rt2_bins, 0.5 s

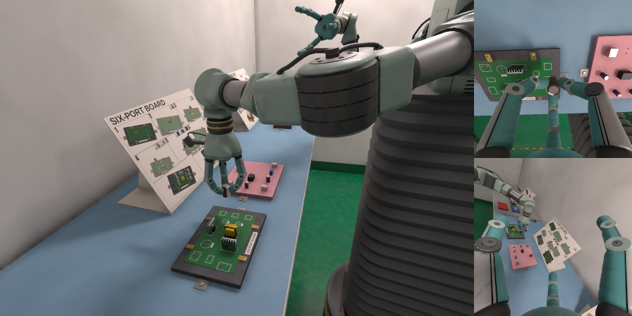R 445 -147 440, 43 90 -7, 90 -43 -6, 142, tips 0 -82 147, 71 41 147, -71 41 147. L 524 370 90, 0 0 -100, 57 -82 0, 17, tips 0 18 146, 14 -8 146, -14 -8 146. Base. Camera 242 839 420, 42 -80 -42, -90 -44 -6

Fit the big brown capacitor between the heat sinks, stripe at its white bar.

0 128 128 128 128 128 128 0 128 128 128 128 128 128 128 128 128 123 199 123 128 127 201 251 128 128 128 128 128 128 128 128 128 128 128 128
